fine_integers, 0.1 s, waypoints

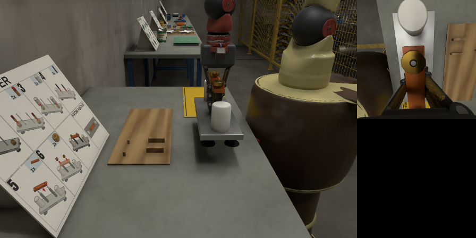R 378 28 122, -1 1 -100, 94 -34 -1, 10. Camera 731 699 410, -30 -86 -41, -94 33 0
37757,2783,12222,-25616,-18042,35,1037

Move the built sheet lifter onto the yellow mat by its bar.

35962,-2664,13145,-25672,-18150,284,45
